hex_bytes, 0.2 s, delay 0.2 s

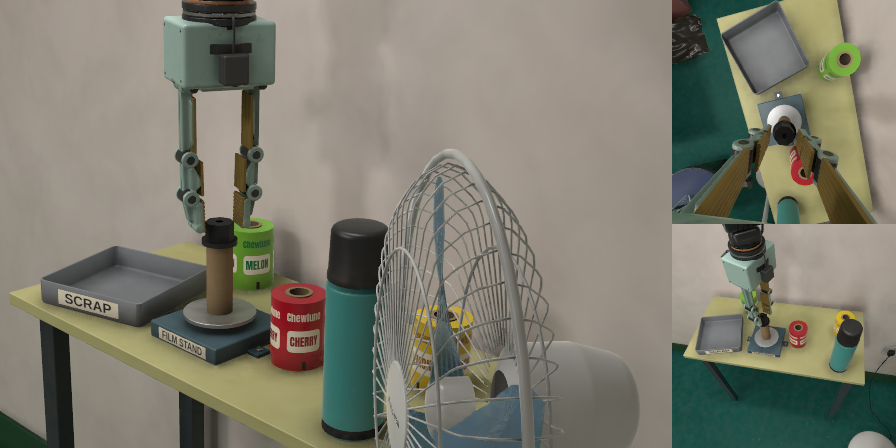R -135 412 1299, 0 100 -1, 90 0 44, 48. Camera 590, 1 31 95, 100 -3 0

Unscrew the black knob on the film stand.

802800811800800800BA7
